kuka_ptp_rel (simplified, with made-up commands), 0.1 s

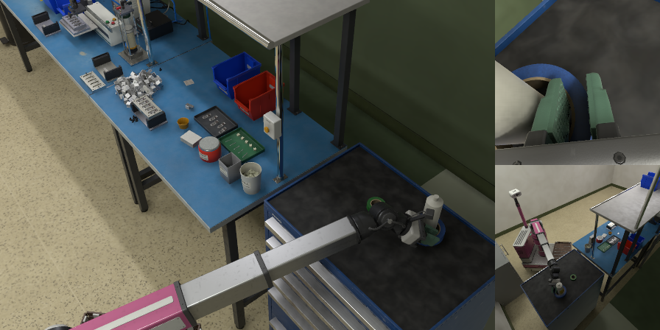R joints 62 100 230 266 -30 -47 -145, 424 -1060 53, 4 -86 -50, -100 -5 0, 20. Camera -718 -720 1490, 69 14 -71, 14 -99 -5

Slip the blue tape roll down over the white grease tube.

PTP_REL {A1 0.01, A2 -0.28, A3 -0.4, A4 -0.4, A5 -0.12, A6 0.25, A7 0.18}
GRIP(0.0)
